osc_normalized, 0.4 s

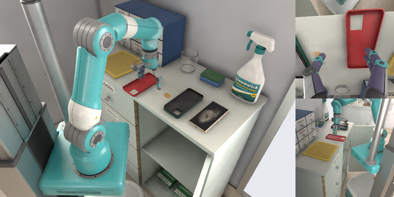R 261 295 900, 1 0 -100, -71 71 -1, 90, tips 0 -53 123, 10 51 124, -10 51 124. Camera 271 -464 1478, -2 75 -66, 100 2 -1

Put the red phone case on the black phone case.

[-0.164, 0.119, -0.015, 0.000, 0.000, 0.000, -0.70, 0.000, 0.000, 0.000, 0.000, 0.000, 0.000, 0.000, 0.000, 0.000]
